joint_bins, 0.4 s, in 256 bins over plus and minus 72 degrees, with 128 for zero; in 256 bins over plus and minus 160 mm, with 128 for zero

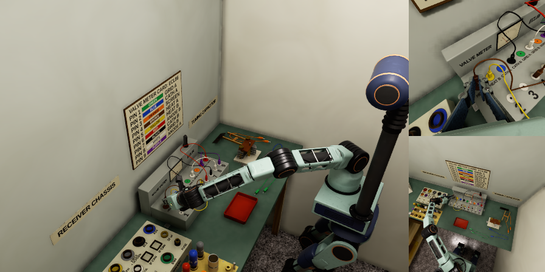R joints -61 72 -27 51 -31 47 92, 663 442 120, 72 -24 -65, -31 -95 1, 11. Torso joints 379. Base. Camera -104 1265 1226, 47 -68 -56, -83 -56 0

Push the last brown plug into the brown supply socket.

127 130 127 128 128 128 130 0 128 128 128 128
